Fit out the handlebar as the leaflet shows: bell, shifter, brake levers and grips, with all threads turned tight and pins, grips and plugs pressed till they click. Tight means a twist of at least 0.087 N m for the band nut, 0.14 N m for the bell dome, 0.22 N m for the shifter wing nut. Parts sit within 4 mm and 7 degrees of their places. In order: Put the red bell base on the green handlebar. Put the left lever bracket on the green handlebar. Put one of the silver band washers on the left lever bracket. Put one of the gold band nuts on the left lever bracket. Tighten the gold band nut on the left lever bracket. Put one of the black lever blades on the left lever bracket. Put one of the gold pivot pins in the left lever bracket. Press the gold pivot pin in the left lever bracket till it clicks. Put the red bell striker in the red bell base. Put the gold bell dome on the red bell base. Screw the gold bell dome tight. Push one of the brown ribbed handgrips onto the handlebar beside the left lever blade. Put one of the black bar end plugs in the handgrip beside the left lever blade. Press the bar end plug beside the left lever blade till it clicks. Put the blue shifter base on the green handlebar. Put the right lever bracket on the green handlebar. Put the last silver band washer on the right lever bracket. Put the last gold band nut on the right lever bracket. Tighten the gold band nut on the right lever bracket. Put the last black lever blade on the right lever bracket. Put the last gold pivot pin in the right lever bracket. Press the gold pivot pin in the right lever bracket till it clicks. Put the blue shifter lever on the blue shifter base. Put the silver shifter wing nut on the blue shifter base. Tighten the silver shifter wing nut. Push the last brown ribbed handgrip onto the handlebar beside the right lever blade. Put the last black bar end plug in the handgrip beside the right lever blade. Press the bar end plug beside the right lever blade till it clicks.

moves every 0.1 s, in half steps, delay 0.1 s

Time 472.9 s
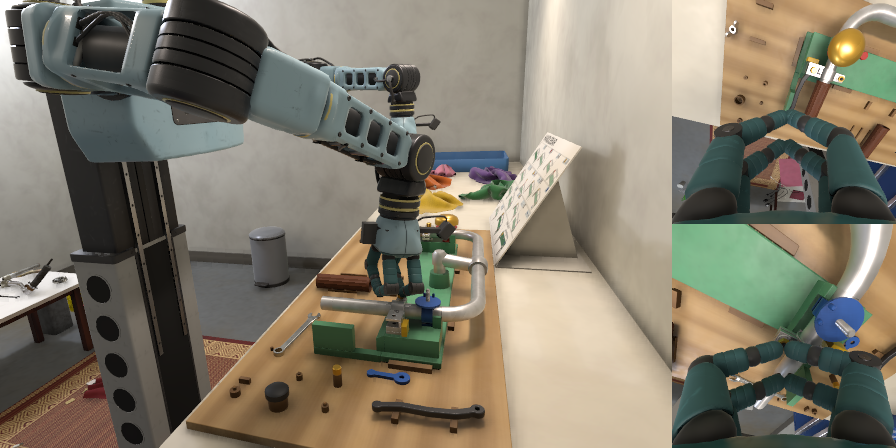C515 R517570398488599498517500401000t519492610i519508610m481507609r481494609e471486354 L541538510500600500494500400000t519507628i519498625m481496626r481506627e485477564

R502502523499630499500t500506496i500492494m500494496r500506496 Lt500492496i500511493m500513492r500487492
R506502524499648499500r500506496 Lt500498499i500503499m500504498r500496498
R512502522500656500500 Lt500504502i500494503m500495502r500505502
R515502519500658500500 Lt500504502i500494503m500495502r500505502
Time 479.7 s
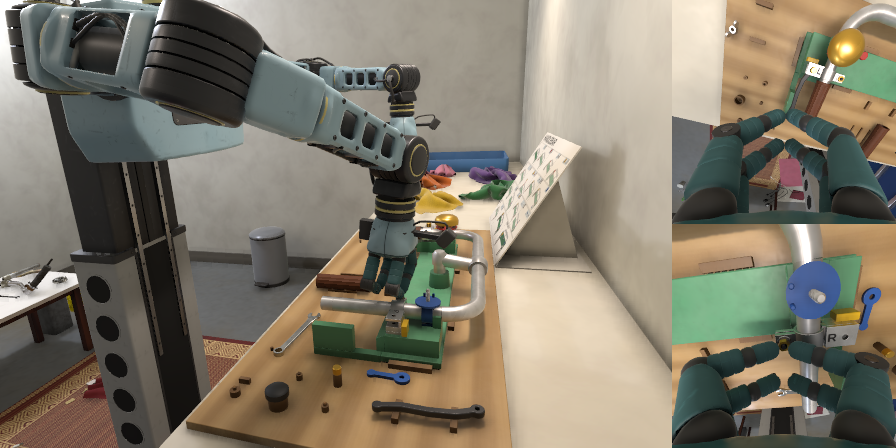C515 R517571401492600502469499405007t519488609i519512609m481511609r481489609e470487353 L541538510500600500494500400000t519508629i519496627m481495627r481507627e485477564

R499500487501400507500 Lt500478486i500529476m500530476r500470476
R500500494501444504500 Lt500485491i500521484m500522484r500478484
Lt500491495i500513492m500514491r500486491
R499500501 Lt500497499i500504498m500505497r500495497
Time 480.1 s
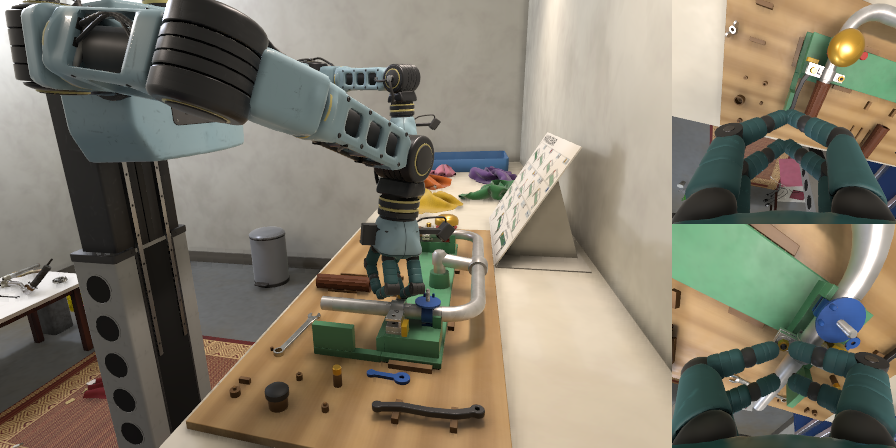C515 R517571398488599497522500402007t519488609i519512609m481511609r481489609e471486354 L541538510500600500494500400000t519507628i519498626m481496627r481506627e485477564

Lt500503502i500495502m500496502r500504502
Lt500504502i500494502m500495502r500505502
hold
Rt500502500i500497500m500498500r500502500 Lt500493497i500509496m500510496r500490496
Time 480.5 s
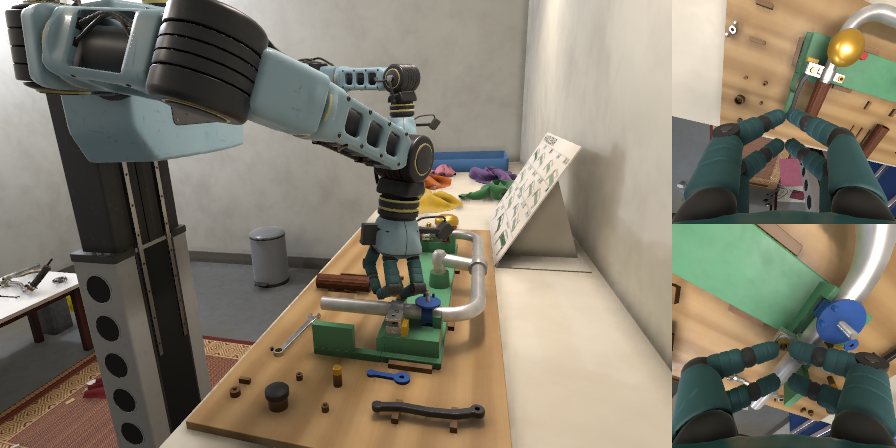C515 R517571398488599497524500403007t519488609i519512609m481511609r481489609e471486354 L541538510500600500494500400002t519511630i519493627m481492628r481510628e485477564

Rt500505500i500495500m500495500r500505500 Lt500480489i500527483m500527482r500473483
R500502503500502500500t500505500i500495500 Lt500472481i500536470m500536469r500463470
R500502503500506500500t500505500i500495500m500495500r500505500 Lt500478486i500529477m500530476r500469476
R498502504500510500500t500501499i500498498m500499499r500501499 Lt500484491i500521485m500522484r500477484
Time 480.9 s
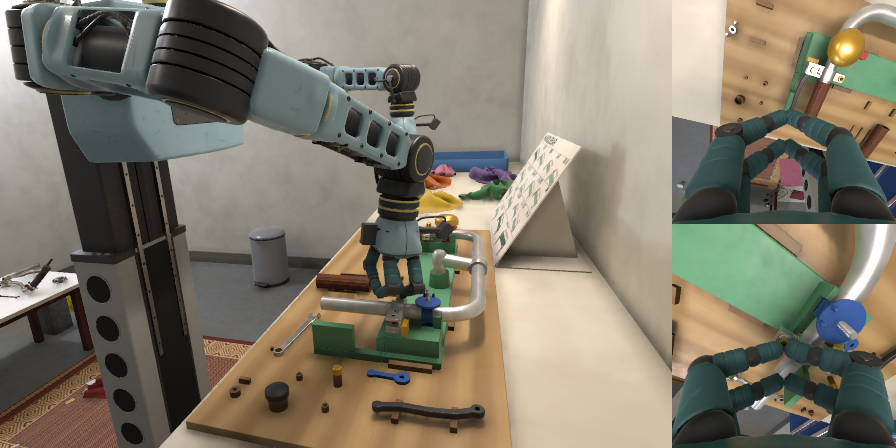C515 R517570398488599497523500403000t519492610i519508610m481507609r481493609e471486354 L541538510500600500494500400000t519507628i519498626m481496627r481506627e485477564

R498502507500532500500t500503497i500495496m500497497r500503497 Lt500491495i500513492m500514491r500485491
R497502511500562500500t500505495i500492493m500495495r500506495 Lt500497499i500504498m500505497r500494497
R499502517500598500500m500494495r500506495e495498491 Lt500503502i500495503m500496502r500504502
R503502521499628501500e489502488 Lt500504502i500494503m500496502r500505502
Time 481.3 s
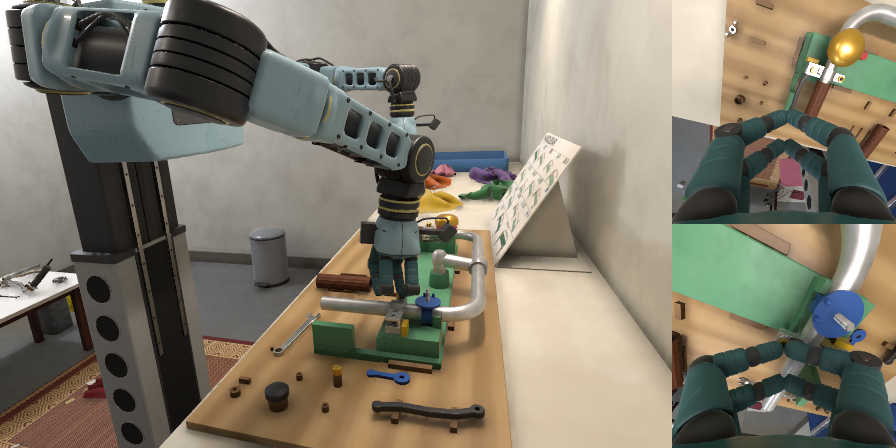C515 R517571399488599500502500400000t519492609i519508610m481506608r481494608e471486354 L541538510500600500494500400000t519508629i519497626m481495627r481507627e485477564

R507502523497646500500e488506487
R512502522499654501500e485510484 Lt500493496i500509495m500510495r500490495
R515502519500658500500e488506484 Lt500480488i500527481m500527482r500473482
R519502515500660500500 Lt500472481i500536469m500535469r500464470
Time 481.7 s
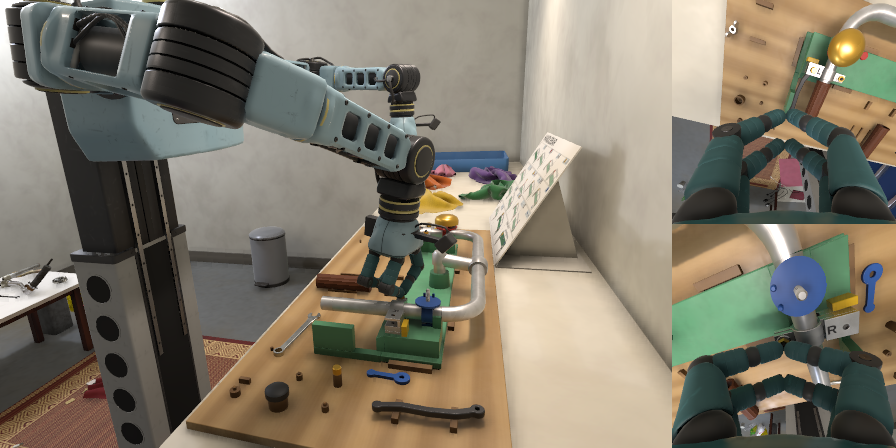C515 R518571403491599508432500427000t519492609i519508609m481506607r481494608e470487353 L541538510500600500494500400000t519508628i519496627m481495627r481507627e485477564

R522502509500660500500 Lt500478486i500529476m500529476r500470476
R524502505500658500500 Lt500485492i500522485m500521485r500478485
R518502502500624500500 Lt500491496i500514492m500513492r500486492
R511502501500578500500 Lt500497499i500505497m500504497r500495497
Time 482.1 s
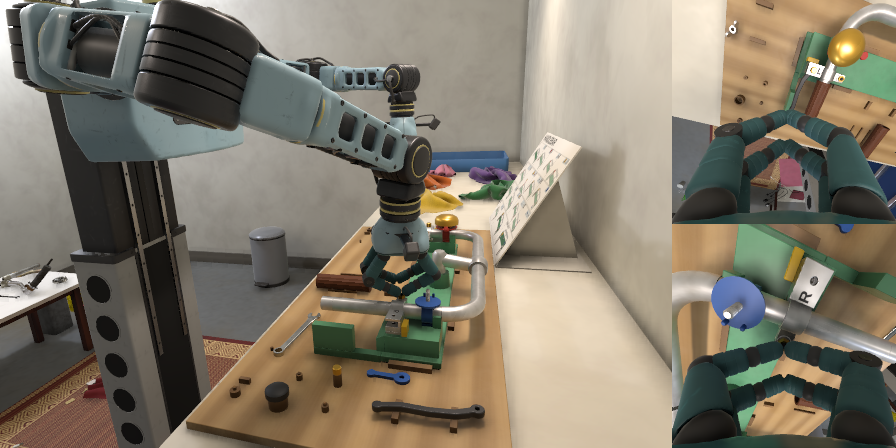C515 R522571404500599512400500505000t519492609i519508610m481506607r481494608e469487352 L541538510500600500494500400000t519507628i519497626m481496626r481506627e485477564

Lt500503502i500495502m500495502r500505502
Lt500504502i500495502m500495502r500505502
Li500496502m500496502r500504502
Lt500493497i500510496m500510496r500490496
